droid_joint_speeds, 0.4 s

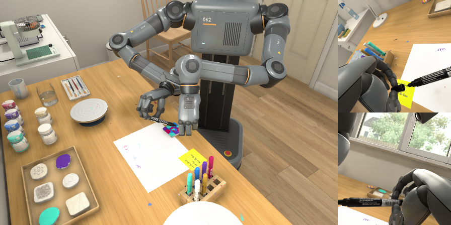R joints 44 62 -72 120 -17 -91 126, 607 -203 122, 70 -9 -70, 54 -57 62, 0, tips 15 33 107, 25 55 108, 6 44 65, -12 42 110. L joints 64 13 -52 82 30 -100 72, 621 -65 113, -13 2 -99, -98 -18 12, 0, tips 16 -35 106, 25 -56 109, 6 -42 88, -14 -43 56. Torso joints 528. Camera 1234 49 708, -74 -21 -64, -24 97 -3

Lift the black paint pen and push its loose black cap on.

[0.03, -0.09, -0.01, -0.03, 0.01, -0.10, -0.05, 1.00, 0.000, 0.000, 0.000, 0.000, 0.000, 0.000, 0.000, 0.000, 0.000, 0.000, 0.000, 0.000, 0.00, 0.00, 0.00, 0.00, 0.00, 0.00, 0.00, 1.00, 0.000, 0.000, 0.000, 0.000, 0.000, 0.000, 0.000, 0.000, 0.000, 0.000, 0.000, 0.000, 0.000]
